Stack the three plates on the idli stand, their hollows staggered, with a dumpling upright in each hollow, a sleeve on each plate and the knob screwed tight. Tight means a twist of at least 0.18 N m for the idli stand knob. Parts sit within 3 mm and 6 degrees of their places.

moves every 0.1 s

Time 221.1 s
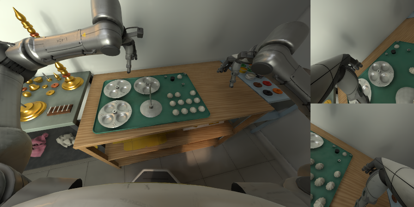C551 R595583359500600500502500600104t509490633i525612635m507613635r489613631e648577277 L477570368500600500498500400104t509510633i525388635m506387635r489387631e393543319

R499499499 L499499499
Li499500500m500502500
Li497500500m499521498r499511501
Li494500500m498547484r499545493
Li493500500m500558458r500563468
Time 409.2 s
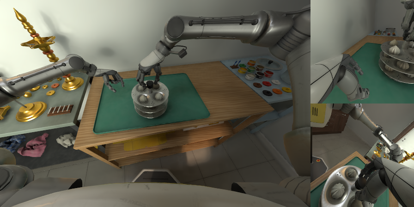C551 R500584347500600501409500459039t514523634i526578635m507578635r489543571e602525323 L449610368540587470439500420028t514480634i516419635m507453580r489457571e366562289

R500499498499446500500
R500499499500446499500e450521519
R501499500500450499500t501504500i500498500m500497500
R501499499500457499500t501506500i500494500m500493500
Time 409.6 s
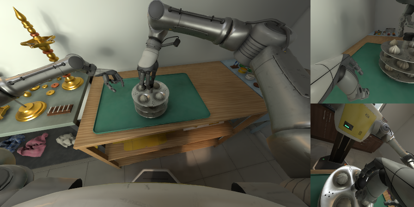C551 R500583347499600500459499409036t514525634i526577635m507577635r489543571e585534330 L450609368540587470439500420028t514480634i516419635m507453580r489457571e366562289

R501500499500469498500i500491500m500495500e464503507
R502500499500484498500t501505500i500495500m500495500
Rt500499500i500495500m500495500
Rt500506498i499498499m500497499
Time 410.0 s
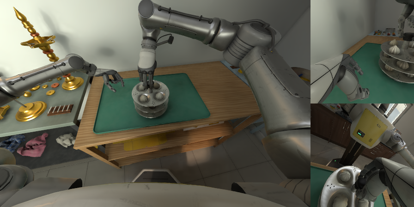C551 R500584347500600499479499402028t515527635i526571636m507571636r489543571e577535332 L450609368540587470439500420028t514480634i516419635m507453580r489457571e367562289

R502499500501505499500t501515496i499494498m500495497r500500497
R501499500501516499500t502522494i499492497m499492496
R501499499501529500500t501518495m499493497r500500497
R502499498501542501500t501518495i498490497m500492497r500500497e539493491
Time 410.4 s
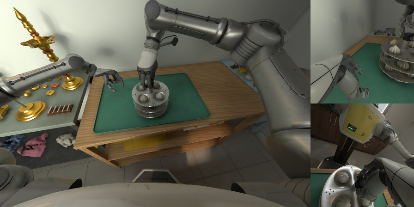C551 R500584347501600500452501412024t515530634i526571635m506570634r489543568e583535331 L450609368540586469439500420028t514480634i516419635m507453580r489457571e367562289

R502499498500550501500t501519494m500492497r500500497
R502499498500553501500t501519494r500501497e545482483
R501499498500553501500t501519494r500501497
R501499498501554501500t501519494r500501497
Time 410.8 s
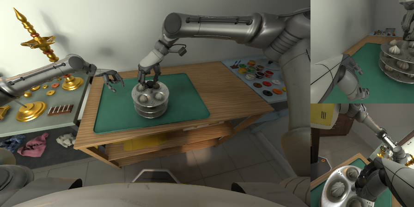C551 R500584347501600500405501468024t515530634i526571635m506570634r489544564e600527324 L450609368540586469439500420028t514480634i516419635m507453580r489457571e366562289

R501499499501552501500t501519494r500501497e519454477
R501499498501546501500t501519494
R500499498501541501500t501519494r500501498e499459483
R500499498501540500500t501519494r500501499
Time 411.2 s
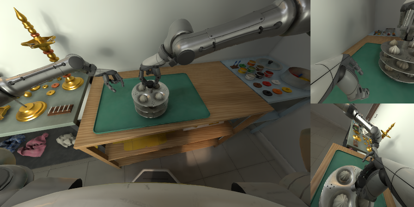C551 R500584347501600500405501532024t515530634i526570635m506570634r489545561e605509316 L449609368540586469439500420028t514480634i516419635m507453580r489457571e366562289

R500499498501541500500t501519494r500502499
R500499498501543501500t500519494
R500499498501547501500t500519494e483504510
R499499498501551500500t500519494
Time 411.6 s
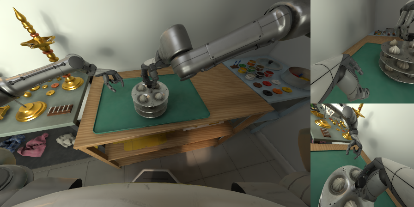C551 R500584347500600499443500582024t515530634i526571635m506570634r489547560e602509317 L449609368540587469439500420028t514480634i516419635m507453580r489457571e366562289

R499499499501553499500t500519494
R499499499501554499500t500519494e448487512
R499499499501554499500t500519495m500493498
R499498500500554499500t500519495e440484505
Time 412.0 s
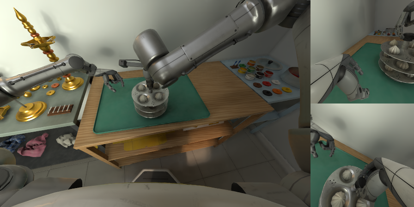C551 R500584347499600500515500599024t515530634i526570635m506570634r489547560e584504321 L449609368540587470439500420028t514480634i516419635m507453580r489457571e366562290

R499498500500553499500t500519494
R499499500500551498500t500514496i499493498m500495498
R500499499500544498500t500504499i500498500m500499500
R500499499500534499500t500500499i500501500m500501500
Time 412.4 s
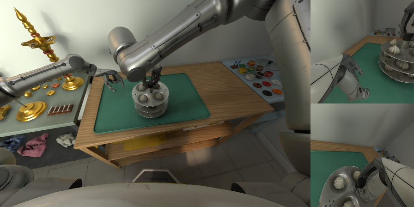C551 R500584347499600500573500569025t515529634i526571635m506571635r489547560e565501322 L450609368540587470439500420028t514480634i516419635m507453580r489457571e367562290

R500499499500519499500t500499500
Ri500502500m500500499e490499499
Rt500499500m500500499
Rt500497500i500504500m500503500
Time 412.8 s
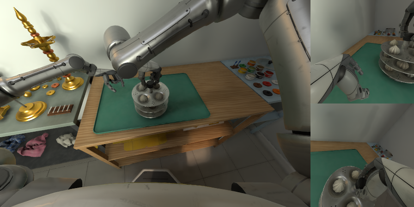C551 R499584347500600500580500560029t515528634i526572635m506572635r489547560e560500321 L450609368540587470439500420028t514480634i516419635m507453580r489457571e367562289

Rt499495500i500505500m500506500r500498504
R501499499t499496500m501507500r500499505
R501499499500490500500i500503500m501504500r500499506
R502499499500477500500r500499506
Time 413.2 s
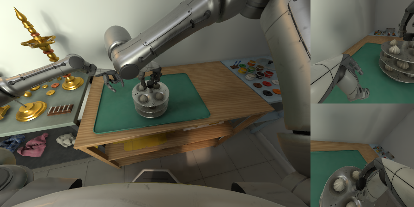C551 R499584347500600500574500567039t514523634i526577635m507579635r489546566e561500321 L450609368540586469439500420028t514480634i516419635m507453580r489457571e367562289

R502499498500463500500
R502499498500454500500r500498504
R502500498500449501500e550510500
R501500498500447501500
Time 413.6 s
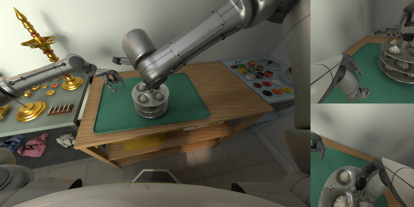C551 R499584347501600500518500598039t514523634i526578635m507579635r489543571e576502322 L450609368540587470439500420028t514480634i516419635m507453580r489457571e366562289

R501499498500446501500
R502499499500446501500m500500501e555518492
R502499499499447501500
R502499499499447501500
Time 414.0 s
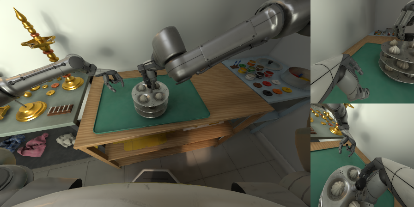C551 R499584346502600500445501584040t514523634i526578635m507579636r489543571e597508319 L450609368540587470439500420028t514480634i516419635m507453580r489457571e366562289

R502499499500450501500e528504489
R502499499500454501500e512489489
R501499499499458501500
R500498501499461501500e496494499
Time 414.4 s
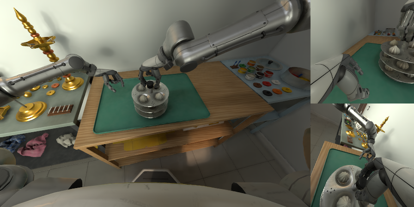C551 R500585346502600500406502534040t514523634i526578635m507579636r489543571e603505314 L449609368540587470439500420028t514480634i516419635m507453580r489457571e366562289

R500498501500463501500e503526511
R501499500500460501500e507556521
R503499500499454500500
R502499499499449500500
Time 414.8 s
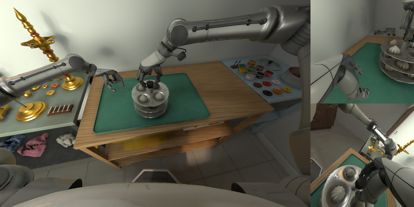C551 R500584347500600501403501475040t514523634i526578635m507579636r489543571e604520320 L449609368540587470439500420028t514480634i516419635m507453580r489457571e366562289

R500498498499447500500
R500499498499446500500
R500499499499446499500e448521520
R500500499500450499500t500502501i500498501m500496500
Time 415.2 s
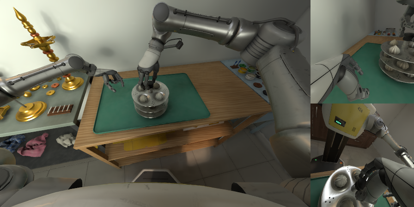C551 R500584347499600500447499415039t514523634i526578635m507579636r489543571e590533329 L450609368540587470439500420028t514480634i516419635m507453580r489457571e366562289

R501500500500458499500t501505501i500494501m500493500
R502500499500471498500t501509500i500491500e468505506
R502499500501485498500t501505500i500494500m500494500
Rt500501500m500498500
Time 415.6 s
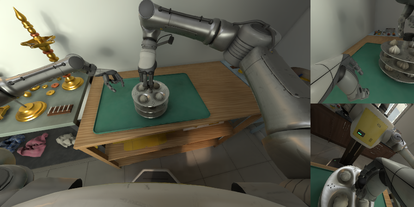C551 R500584347499600500479500402027t515528635i526571636m507572636r489543571e578535332 L450609368540587469439500420028t514480634i516419635m507453580r489457571e367562289

Rt501507498i499496498m500496498
R502499499500506499500t501515496i499492497m499493497r500500497
R501499499500518500500t501515496
R501499499500531500500t501515496i499492498m500493497r500500497e528496494
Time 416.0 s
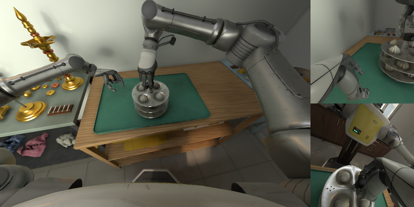C551 R500584347500600500463500407024t515530634i526570635m506570635r489543568e580535331 L450609368540586469439500420028t514480634i516419635m507453580r489457571e367562289

R502499498501543500500t501516496i498491498m500493498r500500497
R502499498501550500500t501517495i498490497m500492497r500500497e545487486
R502499499500553501500t501520494i498489497m500491497r500501497e545481482
R502499499500554501500t501521494r500501497
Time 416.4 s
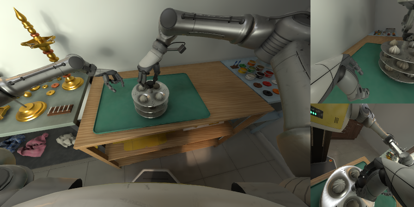C551 R500584347501600500412501452024t515530634i526570635m507570635r489544565e596529326 L450609368540586469439500420028t514480634i516419635m507453580r489457571e366562289

R502499499501554501500t501520494r500501497
R501499499502551501500t501520494r500501497e517452477
R501499498501546501500t501520494
R501499498501541501500t501520494r500501498e498459483
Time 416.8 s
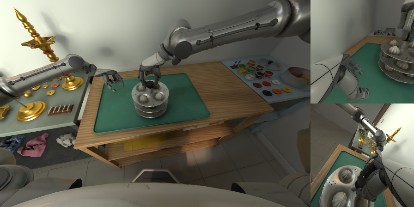C551 R500584347501600500402501520024t515531634i526570635m507570635r489545561e605512317 L449609368540586470439500420028t514480634i516419635m507453580r489457571e366562290

R501499498501540501500t501520494r500502499
R501499498501541500500t501520494
R501499498501544501500t501520494e493507507
R500499498501548500500t501520494
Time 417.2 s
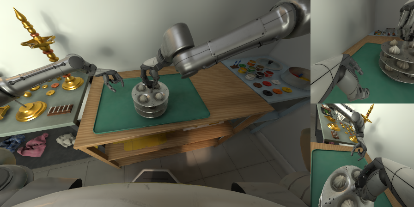C551 R500584347500600500430500572024t515531634i526570635m507570635r489547560e604508316 L450609368540587469439500420028t514480634i516419635m507453580r489457571e366562289

R500499498501551500500t501520494
R500499499501553500500t501520494e456491513
R500499499501553500500t501520494
R500499499500553499500t501520494e442483507
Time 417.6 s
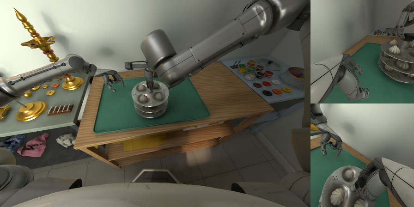C551 R500584347499600500497500600024t515531634i526570635m507570635r489547560e589505320 L450609368540587470439500420028t514480634i516419635m507453580r489457571e366562289

R500499499500554499500t501520494
R500499500500554498500t501520494
R500499500500551498500t500513496i499493498m500494498e448493501
R500499499500543499500t500503500i500499500m500499500
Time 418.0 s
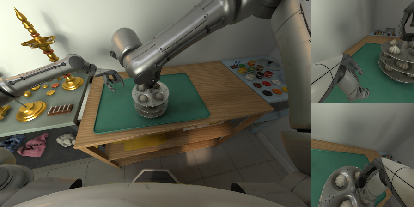C551 R500584347499600500565500576024t515529634i526569635m507570635r489547560e568500322 L450609368540587470439500420028t514480634i516419635m507453580r489457571e367562290

R500499499500532499500t500501500i500501500m500501500
R501499499500518499500t500499500i500501500
Ri500501500m500501500
R501499498i500502500
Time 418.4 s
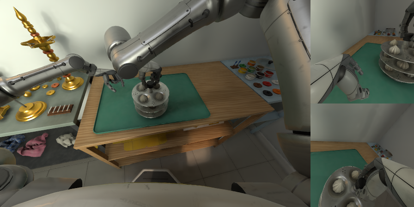C551 R500584347500600501580500560028t515527634i526571635m507572635r489547560e561500321 L450609368540587469439500420028t514480634i516419635m507453580r489457571e367562289

Rt500498500i500504500m500504500
Rt499494500i500507500m500506500r500498504
Ri499506500r500497507
Rt500497500r500497507
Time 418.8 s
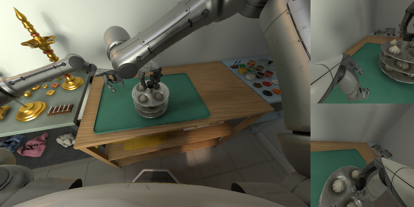C551 R500584347500600501580499560039t514522634i526578635m507578635r489544566e560500321 L450609368540587470439500420028t514480634i516419635m507453580r489457571e367562289

Rr500499506
R501499499500492500500t500501500r500500504
R501499499500481500500r500500503
R502499499500467500500
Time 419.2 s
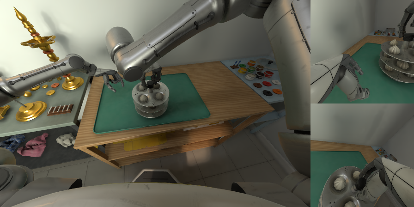C551 R500584347500600500568499573039t514523634i525579635m507578635r489544571e563500321 L450609368540586469439500420028t514480634i516419635m507453580r489457571e367562289

R502499499500457500500
R502499498499451500500e546507500
R502500498499449501500
R501499498500448501500e555515497
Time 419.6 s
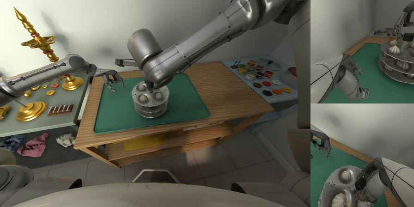C551 R500584347501600500506500600039t514523634i525579635m507578635r489544571e580502321 L450609368540587470439500420028t514480634i516419635m507453580r489457571e367562290

R502500499500448501500
R502499499500448501500e550517491
R502499499500449501500t500501500m500499500
R501499499500454501500t501504500i500496500m500496500
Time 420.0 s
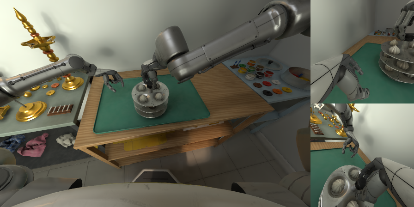C551 R500584346502600501438501579038t514524634i525579635m507578635r489544571e599508318 L450609368540587470439500420028t514480634i516419635m507453580r489457571e366562289

R501499500500462502500t501507500i500493500m500492500e520501491
R501499500499475502500t502510500i500490500m500490500
R501498500499488501500t501506500m500494500
R501498499500497501500t500499500i500495500m500500499
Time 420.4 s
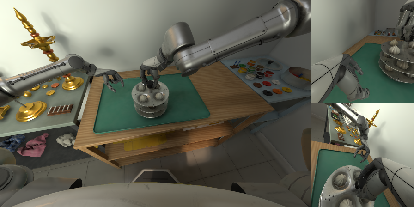C551 R500584347500600500417500556027t515528635i526571636m507571636r489544571e604507315 L450609368540586470439500420028t514480634i516419635m507453580r489457571e366562289

Rt501511497i499496498m500494497r500500499
Rt503527491i498489496m499487494r500500497
Rt505541483i497482493m499480491
R501499499500504500500t505541482i497480493m499479491r500500497
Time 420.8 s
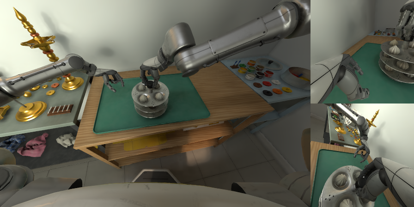C551 R500584347500600500418500557024t515531634i525570635m507571635r489544568e605507315 L450609368540587469439500420028t514480634i516419635m507453580r489457571e366562289

R501500499500510500500t505541482r500500497
R500500499500515500500t505540482m499479491r500500497
R501501499500516500500t505540482r500501497
R501502499500525500500t505540482r500501497
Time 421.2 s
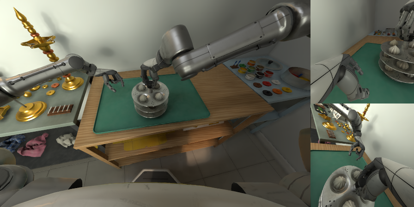C551 R500584347500600500431499573023t515531634i525570635m507570635r489544565e603509317 L450609368540587470439500420028t514480634i516419635m507453580r489457571e366562290

R501502499499540499500t504539483m499480491r500501497e473497511
R500502499500550499500t504538483i498481493r500501497
R500502499500554499500t504537484m499481492e448487512
R500502499500555500500t504537484i497482494r500501498
